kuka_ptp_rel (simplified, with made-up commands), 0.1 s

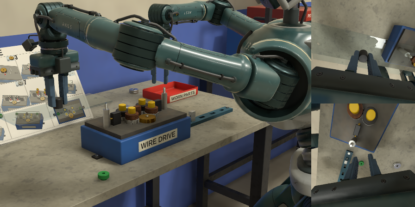R joints 111 38 -97 107 -73 91 -30, 419 -134 167, 0 0 -100, 99 14 0, 27. L joints 112 36 -105 68 107 -96 4, 558 262 196, -1 0 -100, -44 -90 0, 23. Torso joints 320. Base. Camera -4 1191 514, 30 -91 -29, -95 -31 0

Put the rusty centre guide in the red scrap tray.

R: PTP_REL {A1 0.29, A2 -4.40, A3 -0.20, A4 -3.24, A5 0.70, A6 -0.46, A7 6.41}
L: PTP_REL {A1 -2.31, A2 0.73, A3 -0.67, A4 -0.36, A5 -0.97, A6 2.46, A7 -1.26}
L: GRIP(9.4)
